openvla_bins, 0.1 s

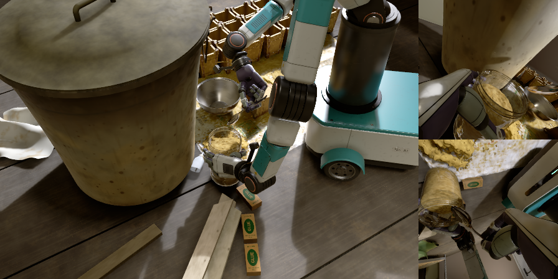R 123 -101 1368, -14 77 -63, 73 51 46, 0, tips 16 41 121, 24 53 121, 6 54 123, -8 29 64, -17 31 56. L 52 38 1437, 7 -35 94, 99 -5 -9, 93, tips 11 11 120, 22 -113 114, 3 -106 122, -13 -105 119, -28 -97 101. Camera 1204, -4 -69 -72

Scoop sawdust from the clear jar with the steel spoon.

133 124 139 138 120 133 0 128 128 128 128 128 128 128 128 128 128 128 128 128 128 128 128 128 128 128 128 128 249 128 128 128 128 128 128 128 128 128 128 128 128 128 128 128
